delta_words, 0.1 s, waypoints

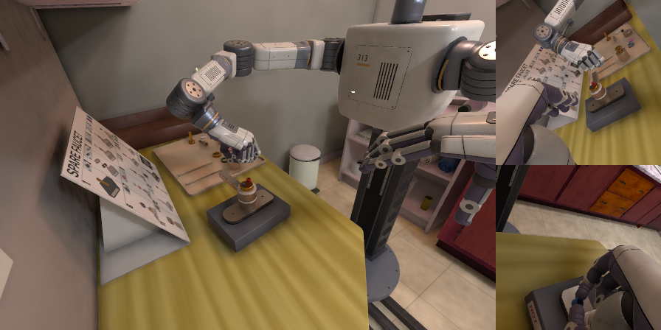R -32 332 523, 7 100 1, 98 -7 -16, 1, tips 18 35 105, 19 57 108, 7 45 62, -10 43 56, -22 42 50. L 209 196 237, -22 95 22, 68 31 -67, 96, tips 15 12 123, 21 -106 124, 4 -106 125, -13 -107 122, -28 -104 102. Base. Camera 1314, -3 54 84, 100 6 0

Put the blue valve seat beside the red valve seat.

R right 1 up 18 near 56 tipnear 2 cw 23 tipright 1 close 1t501506497i501493496m500499501r500500500l500500500 L away 1 ccw 1 B500500500
